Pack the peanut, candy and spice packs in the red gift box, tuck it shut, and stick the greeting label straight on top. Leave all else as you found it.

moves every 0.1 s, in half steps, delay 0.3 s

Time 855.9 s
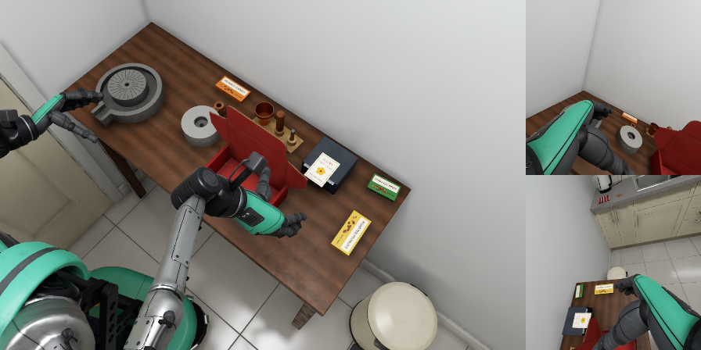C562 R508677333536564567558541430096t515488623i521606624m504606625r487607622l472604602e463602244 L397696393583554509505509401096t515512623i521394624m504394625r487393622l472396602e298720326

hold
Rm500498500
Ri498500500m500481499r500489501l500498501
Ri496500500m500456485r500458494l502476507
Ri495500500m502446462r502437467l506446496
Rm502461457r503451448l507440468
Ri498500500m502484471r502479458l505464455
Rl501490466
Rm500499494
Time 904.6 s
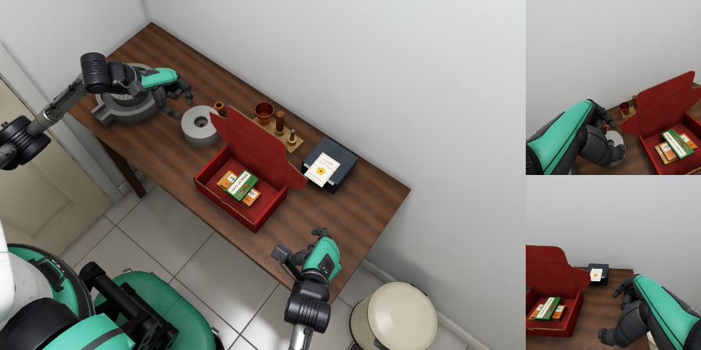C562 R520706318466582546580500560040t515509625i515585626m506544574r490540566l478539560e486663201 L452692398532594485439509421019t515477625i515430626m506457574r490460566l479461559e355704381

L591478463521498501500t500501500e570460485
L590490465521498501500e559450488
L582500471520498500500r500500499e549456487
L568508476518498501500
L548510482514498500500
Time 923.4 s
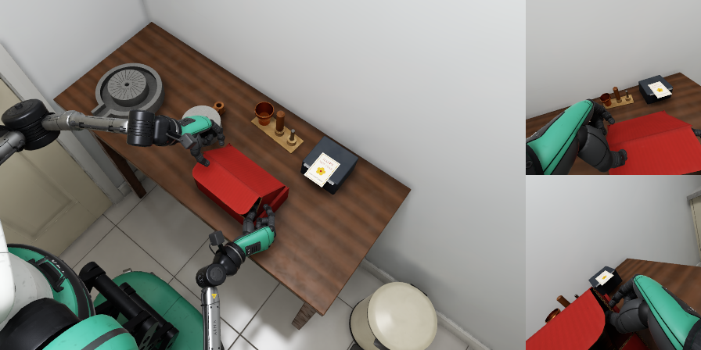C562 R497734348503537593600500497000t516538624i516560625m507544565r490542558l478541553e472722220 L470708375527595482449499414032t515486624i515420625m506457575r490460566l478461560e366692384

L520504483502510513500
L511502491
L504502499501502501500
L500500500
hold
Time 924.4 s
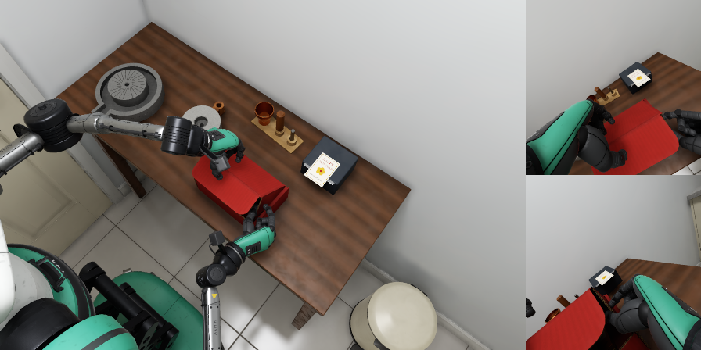C562 R497734348502537593600500497000t516538625i516560625m507544566r490542558l478541553e472722220 L478710367503599483436489424032t515486624i515420625m506457575r490460566l478461560e382685379

Rt500497500i500502500 L494526489507500493500
Rt500496500i500504500 L493528487507500493500
Rt499492500i499506500m500501503r500500502l501498502 L494526489510500493500i500501500
R499498499t499496500i499503500m500499505l501498503 L496524490510500493500i500501500
R500496492t499493500i499505500m499500506l500499502 L496518493511500491500i500502500
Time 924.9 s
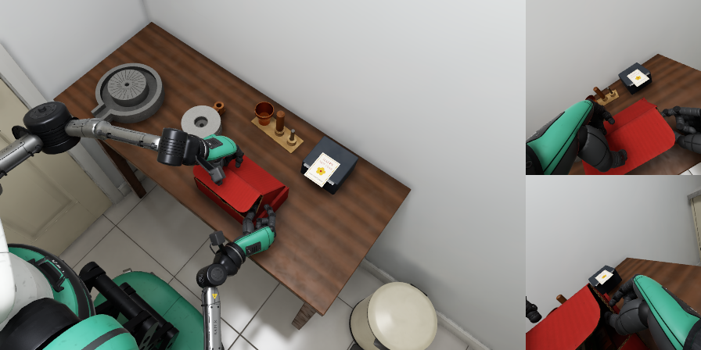C562 R497735348502538593600500498003t516536624i516563625m507544565r490542558l478541553e472722220 L478715365508599487435495424032t515486624i515420625m506457575r490460566l478461560e379688379

R501492484t500497500i499500500m499500505r500500502l500500502 L497514494513500490500t500497500i500502500
R501488476t500492500i500505500m500500502 L497512494514500488500t501492499i501508499m500500498r500500499l501500499
R502486466499500499500t500498500i500499500m500500502r500500502l500500502 L497512494514500486500m501500497r500500497l501499498e486506503
R508482466496498493500t500494500i500505500m500500502r500500502l500500502 L497514494518500484500t501492499m501500497l501500497e485506504
R514480474493496487500t500499500i500501500 L496514493522500483500i500506500m500500497r500500497l500500498
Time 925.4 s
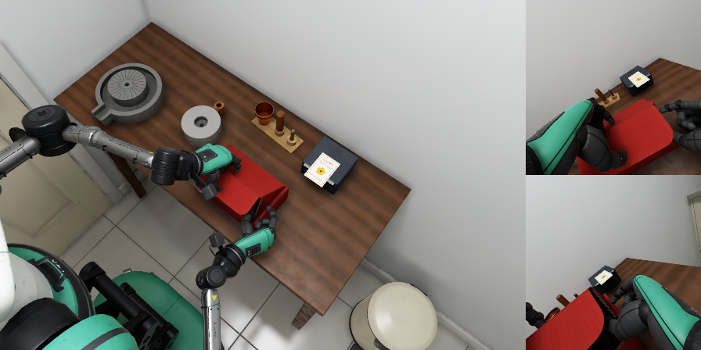C562 R497734346502538593600500498014t515527624i515569625m506543571r490542561l478540556e472721219 L477720364516599497436508424033t515486624i515420625m506457575r490460566l478461560e376692380

R524480490490496482500t500494500i500506500r500500502l500500502 L496518493525500480500t500495500i500506500r500499498l500500498
R533482507487496476500t500489500i500510500e531474508 L496520496528500477500t500495500i501507500m500499498r500499498l500499499
R540484519484494471500t500488500i500511500r500499501l501500501 L496522496529500476500t500495500
R543484525481492468500r500499501 L496520496529500476500t500494499i501507499m500500499l500500499
R543484528481492468500 L496522496528500474500t500494499m500500499r500500499l500500499
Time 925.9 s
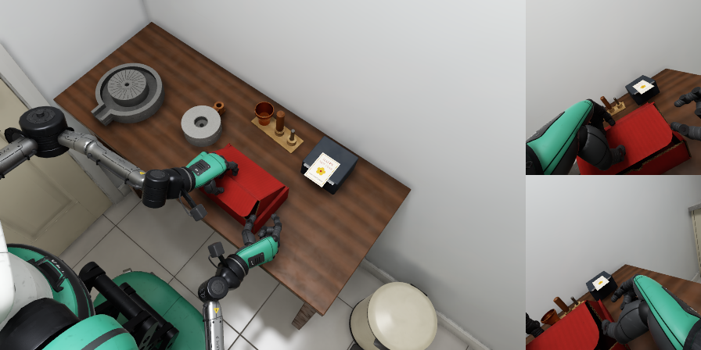C562 R500730340503542591600492500022t515521624i515574626m506543574r490542564l478539558e476713212 L476722363531594515439532427023t516479624i515425625m506457570r490460562l479461556e372695380

R543484528481494468500r500499501 L499522496528500474500i500506499m500500498r500499498l500499498e494518494
R543486528481494468500 L499524496528500477500t500497500i500504500m500500498
R543486528483494469500 L496526496527500478500t500499500i500502500
R539488523484494471500 L494530494524500481500t500501500i500501500m500500501r500500501l501501501
R533490521485494475500 L494530494521500484500m500500502r500501502l501501502
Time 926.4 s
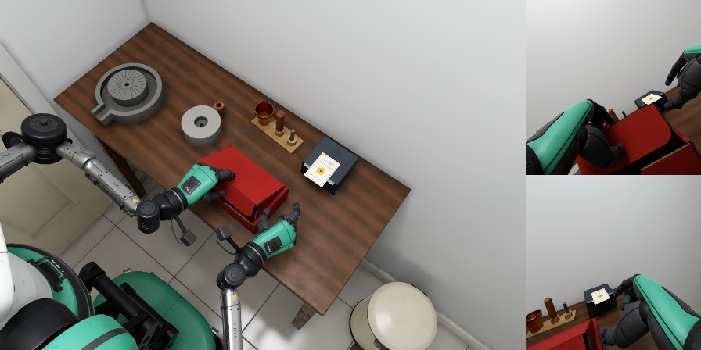C562 R511726346511554583593465510039t515509624i515584626m506543574r490541566l479539559e484709218 L476727362551578537450562439019t515476624i515428625m506456568r490459560l478460554e369700379

R524492515490496482500 L496526493515500487500t500501500i500499500m500500503r500501502
R516492513494498489500e511492511 L496520496508500491500r500501502l500500502
R507496507496498493500 L499514499504500496500t500501501m500500502
Lt500502501m500500502r500500502l500500502
R501500499500500500500
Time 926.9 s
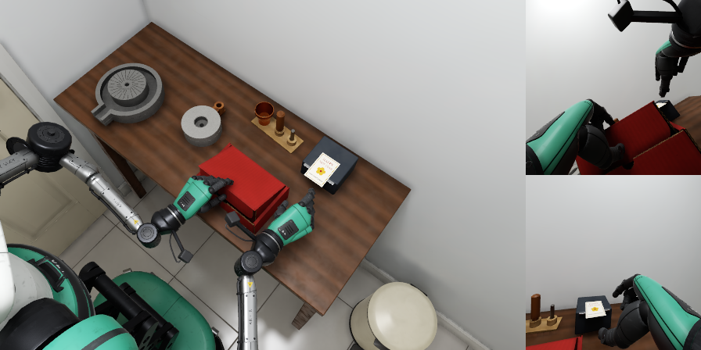C562 R520724351521561576582446521040t515509624i515584626m506543574r490540566l479539559e488708225 L475732361562560551461579454020t515476624i515427625m506456569r490459561l479460555e369705376

Ll500501501
R500500500 Lm500500501r500500501
Rt500499500i500502500m500500502
Rt500494501i502508501m499502516 Lm500500501
Rt500486501i505512501m498518538 Ll501500501
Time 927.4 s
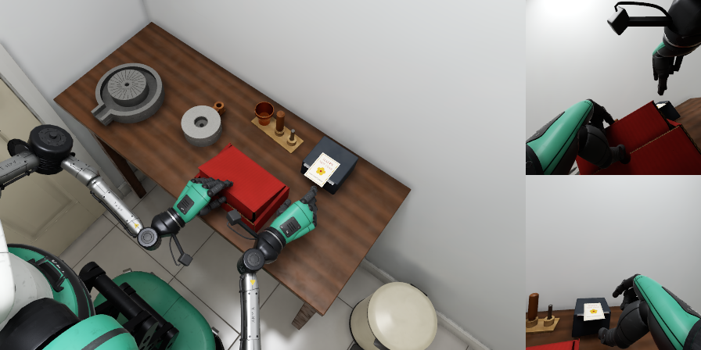C562 R521723352522562575580444523040t515509624i515584626m506543574r490540566l479539559e489707225 L474734360563558552462581455022t516478624i515426625m506456571r490459564l478461558e369706375

Rt500482499i507516499m499549546
Rt500486498i506512498m501557531
Ri504507498m502538510
Rm501519500
hold
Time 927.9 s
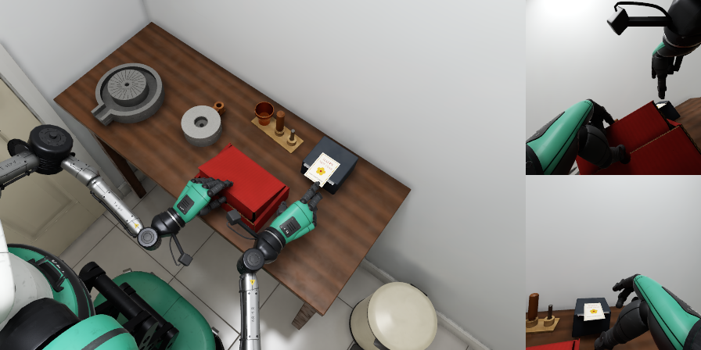C562 R521723352522562575580444523081t515492624i521601626m504576622r490540566l479539559e489707225 L474734360563558552462581455022t516478625i515426625m506456572r490459565l479461559e369706375

hold
Rt500506501i500499500m500498500 L501502501494500506500i500501500
Rt500513502i500494500m500491500 L501500501489500511500
Rt500516501i500491500m500488500 L500498500480500517500i500499500e499486507
Rt500513500i500493499m500488500 L499500499473500522500t500501500i500499500
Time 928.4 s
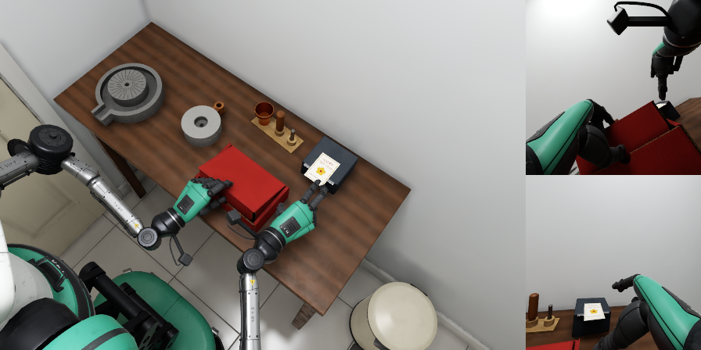C562 R521723352522562575580444523096t515488623i524602625m506606625r490540566l479539559e489707225 L474734360563558551462581455022t516478625i515426625m506456572r490459565l479461559e369706375

Rt500511500i500492499m500488500 L499502496471500524500t500502500i500499500
Rt500512500i500490500m500488500 L497506494469500526500t500503500i500499500
Rt500515500i500489500m500488500 L497508494469500526500e502488507
Rt500512500i500488500m500488500 L496512496471500524500
Rt500509500i500488500m500488500 L496520496475500523500
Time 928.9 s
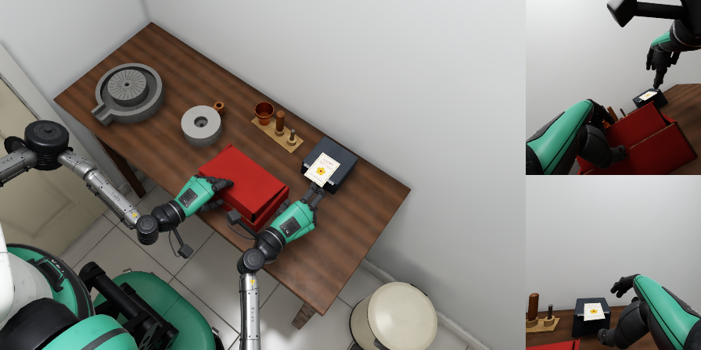C562 R521723352522562575580444523064t515509624i523589625m506588625r490540566l479539559e489707225 L474735359551578537449562440026t516480625i515422625m506456573r490459565l479461559e368704377

Rt500501500i500489500m500495500 L496528496479500519500
Rt500502500i500495500m500495500 L496528496486500512500
Rm500499500 L497524497i501503500
Rt500508498i500497499m500495499r500500498l500500499 L499518499
Rt500501500i500499500m500499500r499500500l500499500 L499512499i500505500
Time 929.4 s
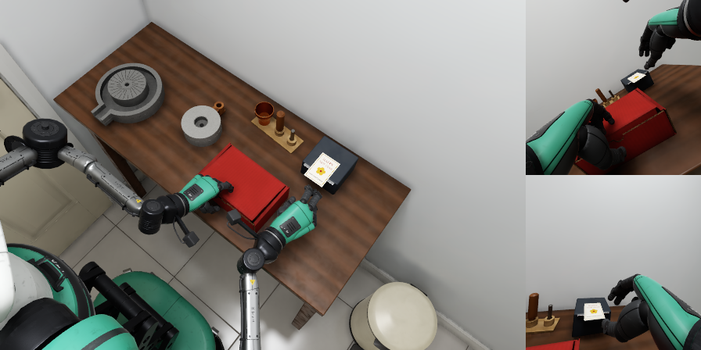C562 R521723352522562575580444523033t515523625i523570626m506572625r490540566l479539559e489707225 L472740357534592518440536429028t515481625i515420625m506456573r490459565l479461559e368703378

Rt500505499i500496499m500497499r500500499l500500499 L501506499
Rt500497500i500501500m500501500r500500501l500500501
Rt500498500i500501500 L500506500i501506499
Rm501501501 Li501507499
Rt500499501 L500504500
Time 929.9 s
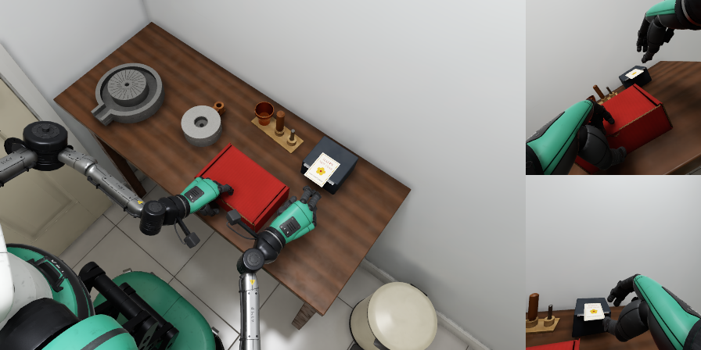C562 R521723352522562575580444523024t515528624i523567625m506568625r490540565l479539559e489707225 L472743357534593517440535428029t516482625i514420625m506456573r490459565l479461559e368704377

R501502504499500496500 L500496500i501508500
R503504508496498493500 L499484501499502501500e500486508
R504508513493496487500 L497464509500506503500i501507500
R506510517490496482500 L495446517501514501500t500502500i499500500
R507514524487496476500 L489438528503522503500i500497500m500500501r500500501
R509516528483494472500 L485436538503530503500i500496500l500500501
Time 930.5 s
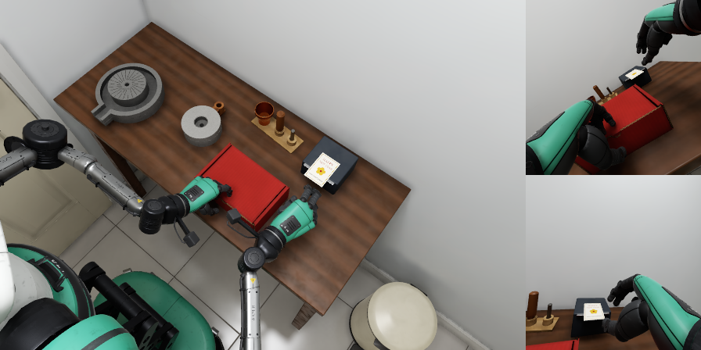C562 R522724353524563574578442525029t515525625i523569625m507569625r490540566l479539560e489707226 L472741357533593517439535429025t516482625i516427625m506456573r490459565l479461559e368703377

R509516528484494471500 L484438545504534504500i500497500m500500501e441444538
R509516525484494471500 L482440547504538504500m500500501e440440533
R507516524485494475500 L484448545503540506500e440444525
R509514523487494479500 L484454543503540506500e444450518
R507512518488496480500 L485466541503540503500e449454512
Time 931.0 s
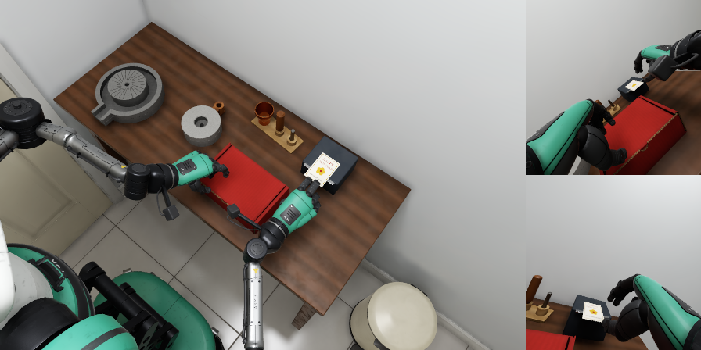C562 R525728360535565567561430537028t515525625i523569625m507569625r490540566l479539560e489710232 L469725366533594512423534447029t515484625i515424625m506456574r490459566l479461560e358693385

R504512515490496482500 L486480537503540503500
R504508513493496485500 L489486537503540503500
R506508511493498487500 L489492534500540503500
R503504508494498492500 L489496534501540501500
R501502504497498494500 L486498534503538500500
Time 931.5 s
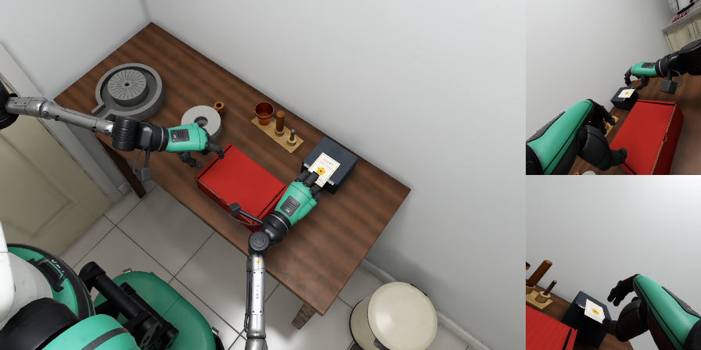C562 R527732365545565561545424547028t515525625i523569625m507569625r490540566l479539560e489712238 L465716376532595503408532480029t515484625i515423625m506456574r490459566l479461560e344680390

R501500501 L485504533500538497500
L482512530500540494500
L478522529498540490500
L475526529497538489500
L476526527497534489500
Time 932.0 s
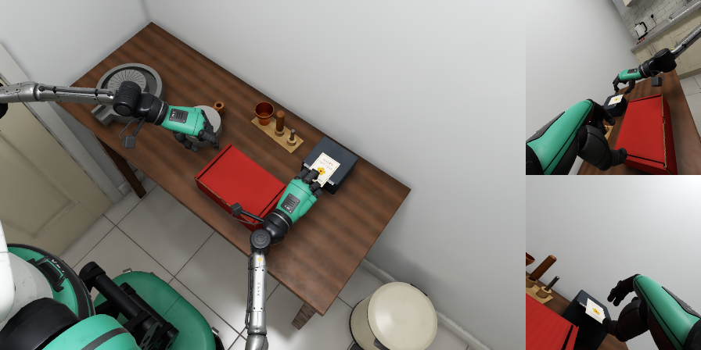C562 R528733366548564560540423550028t515525625i523569625m507569625r490540566l479539560e489712240 L461716385532595493406532513029t515484625i515423625m506456574r490459566l479461560e340675390

L482522521497530489500
L487516513497522492500
L490512507500514494500
hold
L499500501
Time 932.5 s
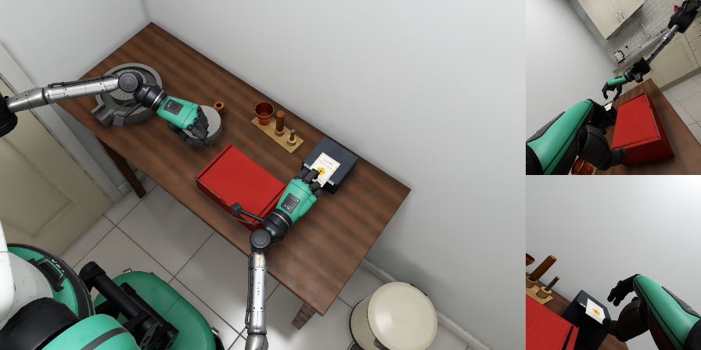C562 R528733366548564560540423550028t515525625i523569625m507569625r490540566l479539560e489712240 L456722391536591482417541538029t515484625i515423625m506456574r490459566l479461560e340687388

hold
hold
R503508506
R507516513
R513524521
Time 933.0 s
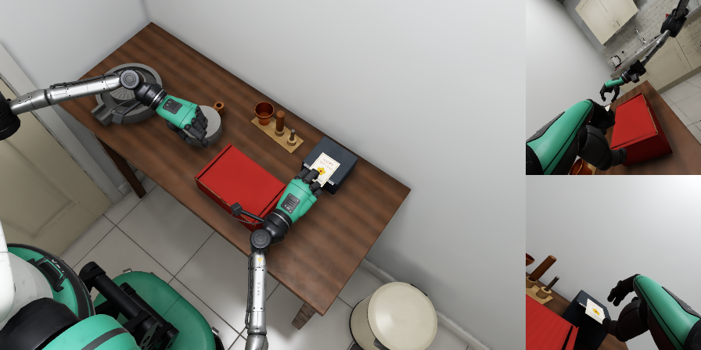C562 R528733366548564560540423550028t515525625i523569625m507569625r490540566l479539560e489712240 L455723392537590480420543543029t515484625i515423625m506456574r490459566l479461560e341689388

R519530527
R520530525e493510533 L500500500
R517524520t500504500i500498500m500497500
R512514514t500506500i500496500m500494500
R507510510t500506500
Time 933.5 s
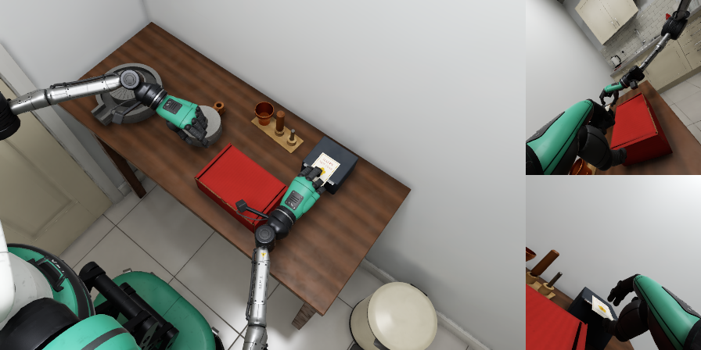C562 R531739371548564560540423550028t515525625i523569625m507569625r490540566l479539560e487715245 L455723392537591480420542543029t515484625i515423625m506456574r490459566l479461560e341689388

Rt500505500i500496500m500494500
Rt500505500i500496500m500494500
Rt500505500i500496500m500494500
Rt500505500i500496500m500494500
Rt500505500i500496501m500494500
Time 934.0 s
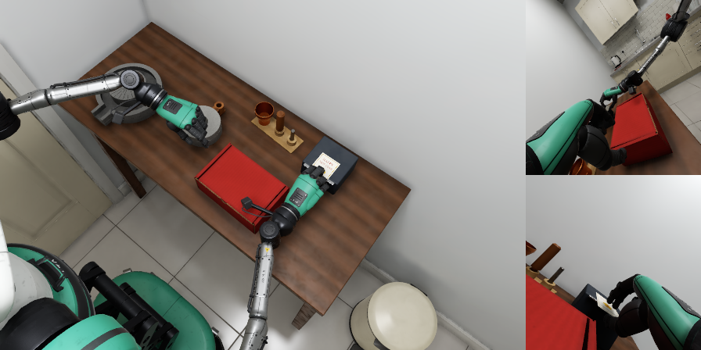C562 R533742374548564560540423550015t515532625i523564625m507561626r490540566l479539560e486716250 L455723392537591480420542543029t515484625i515423625m506456574r490459566l479461560e341689388

Rt500505499i500496500m500494499
Rt500506500i500494500m499499499
Ri500494500
Rt500500499i500494500
Rt500505498i499498499m500495499r500500499l500500499 Lt515494500i500489500m500500505r500501501
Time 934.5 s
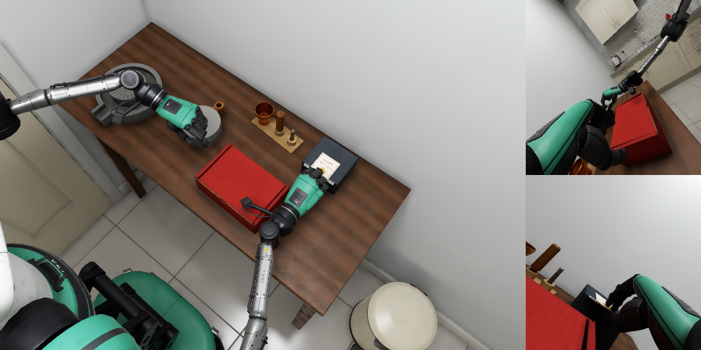C562 R533742374548564560540423550003t515538625i524557626m507555627r490540566l479539560e486716250 L455723392537591480420542543029t515484625i515423625m506456574r490459566l479461560e341689388

Rt501507498i499498498m500495499r500500497l500500497 Lt541472493i502467495m498489532r500503515l500501504
Rm500497499 Lt551450477i506452486m497446551r496477547l496493529
Rt500506498m500496498r500500497l501500497 Lt534436461i509450475m498403527r493425548l487459544
Rt500505498r500501498l501501498 Lt502440456i509471481m500406491r493396510l478425523
Lt486461471i505488489l483430498
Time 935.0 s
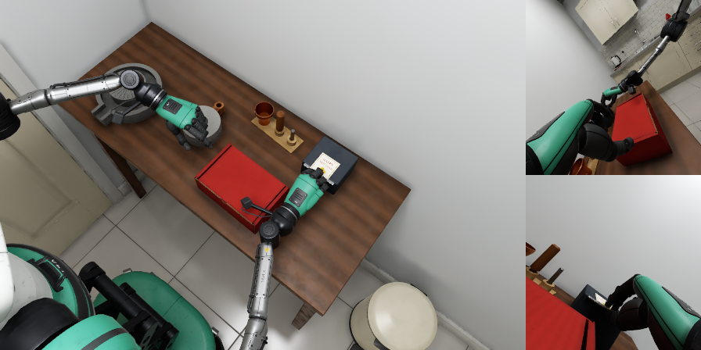C562 R533742374548564560540423550000t515541625i524555626m506555626r490540564l478539558e486716250 L455723392537591480420542543027t546468622i516399623m505452598r490462577l480462563e341689388

Lt490484488i502496495m501489492r500477488l495464487
Lt496499501i498506507m500508507r500499499l501488490
Lt497514510i491537524m499548521r501522513l502502501
Lt488528513i490571527m500589500r504570509l507538513
Lt476539507i495577514m502586465r506592474l515573496
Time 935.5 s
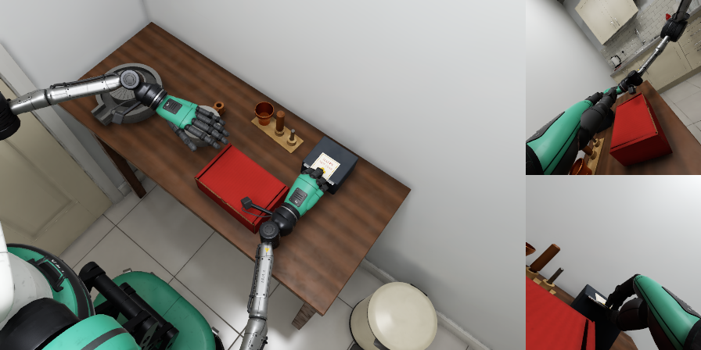C562 R533742374548564560540423550000t515541624i524555626m507555626r490541562l479540556e486716250 L455723392537591480420543543028t561399575i526360600m504352607r483362604l458384592e341689388

Lt468543497i500547500m503551453r505567450l516567467
Lt477528494r502524457l504535458
Lt487516496i500504499m501503491r501503482l505508477
Lt495503496i500504499m500501494r501500494l503500494
Rt500506498i499496498r500500499 L501500499t498501498l501500496
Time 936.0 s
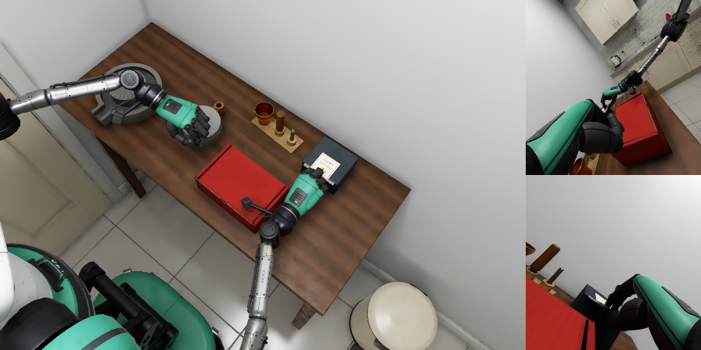C562 R533742374548564560540423550000t515541624i524555626m507555626r490541562l479540556e486716250 L455723392537591480420542543000t531446586i517447626m506455583r489459577l473460576e341689388

R500498500501500499500t500509497i499495498m499494498r500501498l500500498 L510502498t499501498m500500497
R500494503504500499500t500507498m499495498r500500497 L523502497t499501498
R501482504507500496500t500506498i499496499r499501497l500500498 L541504492t499501498i500501500
R501468504510500493500t501505498i500497499l500501499 L556506488t499500499
R500454506513500490500r500501500 L563506486e561498498
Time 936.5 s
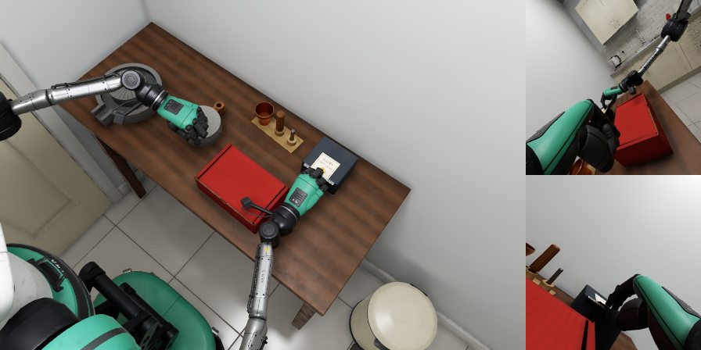C562 R533741374548563561539422550000t515542624i523555625m506554626r490541560l479540554e486716250 L456723392537590479420543543000t522455582i517451625m506457575r490460566l477462560e341689388

R494448506514500488500t501504499 L562504488
R476448502511500491500t500504499i499498500m500497499r500500501l500499501 L547504489
R453458496508500494500 L530502492
R426472490506502497500m500498499e494506480 L514500497
R406484484r500500501e490512479
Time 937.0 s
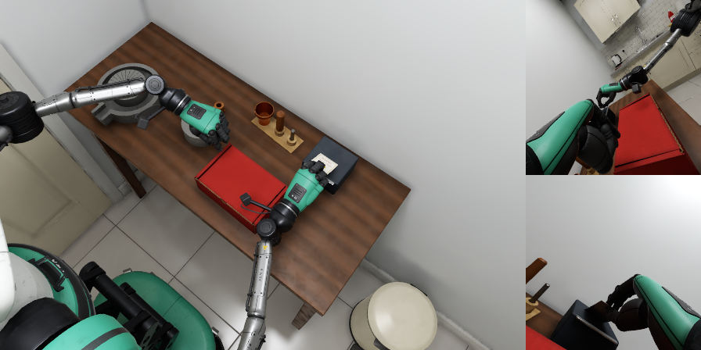C562 R533731375553553566533415542000t515541624i524554625m506553626r490542559l478541553e485718250 L471725389537591479420542543000t521456581i517453624m506457574r490460566l477462559e355689387

R394494480500502500500e481518479
R389498479l501500501e477522483
R388500480500502500500e473524488
R388502480e470526493
R394504480
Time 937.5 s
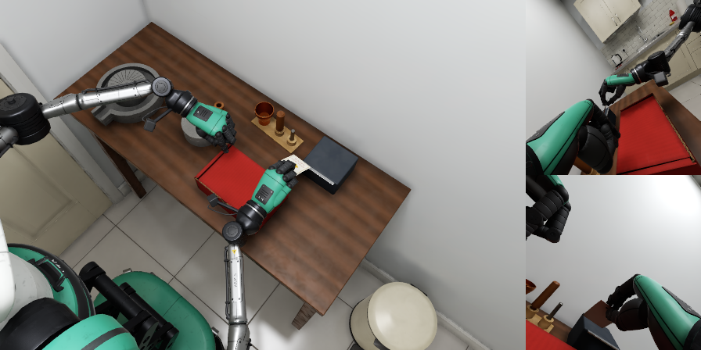C562 R511725372555550567532414539000t515541624i523554626m506553626r490542560l478540554e483720245 L474725388537591479420543543000t521456581i517453624m506457574r490460566l477462559e359690386

R405510483500502500500
R425522486
R445530488
R467536491
R484536493 L500500500
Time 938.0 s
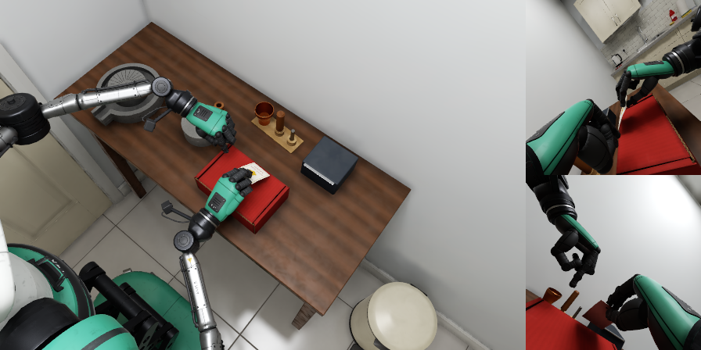C562 R485727367556550566533414538000t515541624i523554626m506553626r490542560l479540555e475727243 L474725388537590479420543543000t521456581i517453624m506457574r490460566l477462559e359690386

R494526494
R497516497
hold
hold
hold
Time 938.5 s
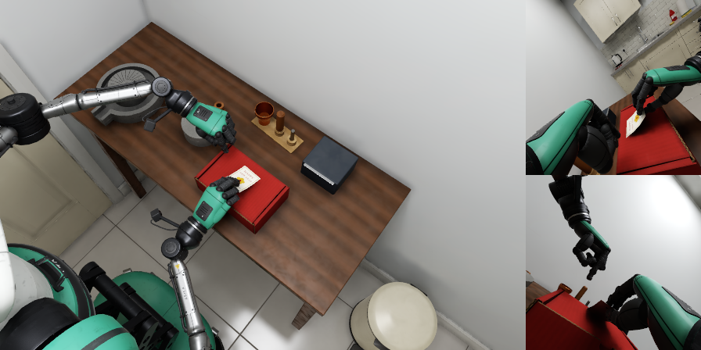C562 R478735365556550566533414538000t515541624i523554626m506553626r490542560l479540555e470730242 L474725388537590479420543543000t521456581i517453624m506457574r490460566l477462559e359690386

R501498499500498500500 L514508494501500501500
R501498499500494500500 L531520485
R503500500500492500500 L551534474
R503500500500494500500 L562546468
R503500500500496500500 L556546468
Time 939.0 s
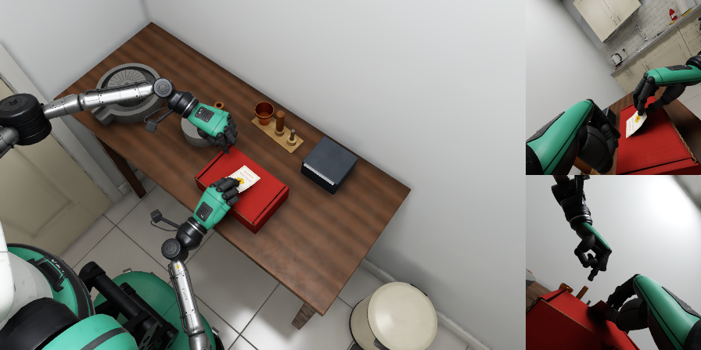C562 R478735365555550567533414538000t515541624i523554626m506553626r490542560l479540555e470730241 L476726387537591480420542543000t521456581i517453624m506457574r490460566l477462559e360690386

L541540475e541512478
L521532487501498499500e524508487
L508524494
L501516499
L500510500
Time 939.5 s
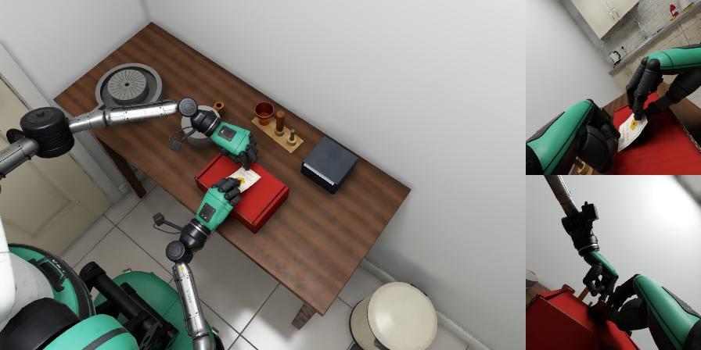C562 R479735365552550569531414540000t515541624i523554626m506553626r490542560l479540555e472729240 L488737380536591480420542543000t521456581i517453624m506457574r490460566l477462559e373694380

hold
hold
Rt500502499i500499499m500499499 L500510503i500498501
R499500499t500501500i500499500m500499500 L499512501
R499502499t500499500i500501500m500501500 L497514497
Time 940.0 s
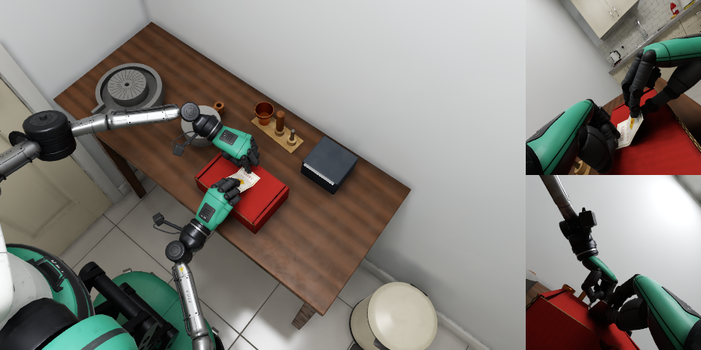C562 R479735365552550569531414540000t515541624i523554626m506553626r490542560l479540555e472728240 L489740380537591480420542543000t521456581i517453624m506457574r490460566l477462559e374695379

R499504499t500499500i500502500m500502500 L493516493
R500506500t500498500i500503500m500503500 L490518487
R500506500t500497500i500504500m500504500 L486518480
Rt501492500i500506500m500507500r500500502l500500502 L484516476
R503502500t501492499r500498503l500499503 L483516478i500502499
